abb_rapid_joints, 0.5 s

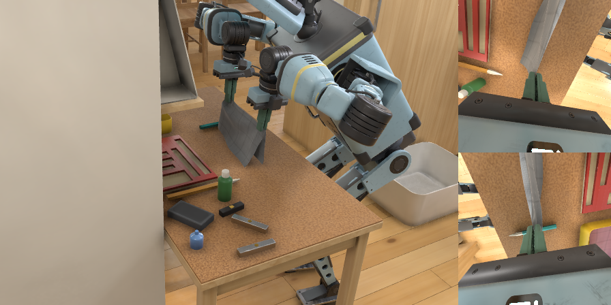R joints 140 10 -83 105 -79 92 -10, 419 42 122, 7 7 -100, 96 28 8, 3. L joints 151 67 -90 136 -71 92 -3, 378 250 123, 9 -9 -99, -96 -27 -6, 2. Torso joints 252. Base. Camera 845 1503 796, -25 -83 -50, -96 26 4
T_ROB_R: MoveAbsJ [140.2,9.6,-82.7,104.9,-78.6,92.2,-9.8], vmax, fine, tool0;
T_ROB_R: g_MoveTo 2.6;
T_ROB_L: MoveAbsJ [150.6,66.6,-90.0,136.2,-70.5,91.7,-3.4], vmax, fine, tool0;
T_ROB_L: g_MoveTo 2.2;
Set_torso [252.2];
Set_base [0.0,0.0,0.0];

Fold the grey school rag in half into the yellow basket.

T_ROB_R: MoveAbsJ [144.0,9.9,-79.7,103.5,-77.7,95.2,-13.4], vmax, fine, tool0;
T_ROB_R: g_MoveTo 0.0;
T_ROB_L: MoveAbsJ [153.4,64.8,-85.0,133.4,-67.6,95.3,-0.3], vmax, fine, tool0;
T_ROB_L: g_MoveTo 0.0;
Set_base [0.0,0.2,0.0];
